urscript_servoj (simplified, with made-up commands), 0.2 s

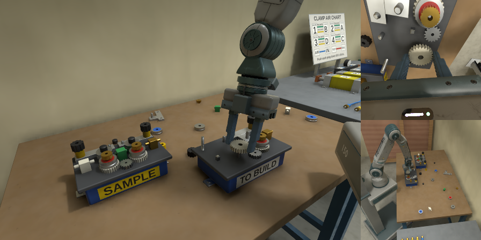R joints 39 24 26 142 15 15 -97, 383 -32 102, 10 23 -97, -92 38 0, 46. Torso joints 556. Base. Camera 345 397 359, 36 -83 -42, -92 -38 -5
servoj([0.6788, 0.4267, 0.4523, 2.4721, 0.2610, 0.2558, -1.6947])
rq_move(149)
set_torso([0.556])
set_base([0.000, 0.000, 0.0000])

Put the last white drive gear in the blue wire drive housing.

servoj([0.6669, 0.4798, 0.4394, 2.4728, 0.2492, 0.2025, -1.6959])
rq_move(173)
set_base([0.000, 0.000, -0.0001])
